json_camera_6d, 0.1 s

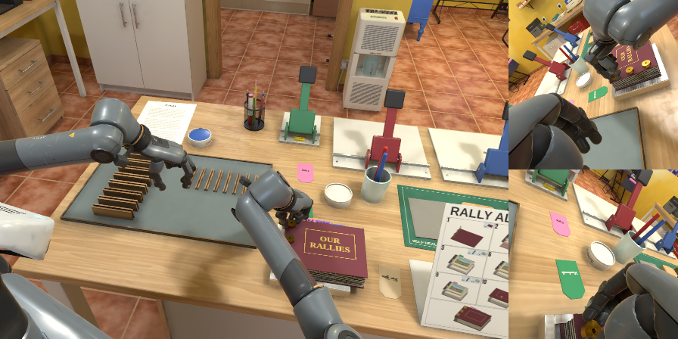R 95 136 1032, -3 76 65, 73 -43 54, 19, tips 16 29 123, 25 62 124, 6 68 126, -13 40 59. L -196 33 939, -3 75 66, -94 20 -27, 37, tips 16 -20 123, 26 -74 125, 6 -73 124, -13 -40 66. Base. Camera 870, 3 -76 -65
{"right": {"position": [0.095, 0.136, 1.032], "rotation": [-0.685, -0.491, 0.538, 0.728, -0.426, 0.537], "gripper": 0.019, "thumb": [0.016, 0.029, 0.123], "index": [0.025, 0.062, 0.124], "middle": [0.006, 0.068, 0.126], "ring": [-0.013, 0.040, 0.059]}, "left": {"position": [-0.196, 0.033, 0.939], "rotation": [0.330, 0.632, -0.701, -0.943, 0.197, -0.267], "gripper": 0.037, "thumb": [0.016, -0.020, 0.123], "index": [0.026, -0.074, 0.125], "middle": [0.006, -0.073, 0.124], "ring": [-0.013, -0.040, 0.066]}, "base": [0.000, 0.000, 0.000]}

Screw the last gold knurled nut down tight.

{"right": {"position": [0.095, 0.137, 1.031], "rotation": [-0.687, -0.486, 0.540, 0.726, -0.426, 0.540], "gripper": 0.024, "thumb": [0.015, 0.026, 0.123], "index": [0.025, 0.066, 0.124], "middle": [0.006, 0.069, 0.125], "ring": [-0.013, 0.041, 0.058]}, "left": {"position": [-0.196, 0.033, 0.939], "rotation": [0.330, 0.632, -0.701, -0.943, 0.197, -0.267], "gripper": 0.037, "thumb": [0.017, -0.020, 0.123], "index": [0.026, -0.073, 0.125], "middle": [0.006, -0.073, 0.125], "ring": [-0.013, -0.041, 0.066]}, "base": [0.000, 0.000, 0.000]}
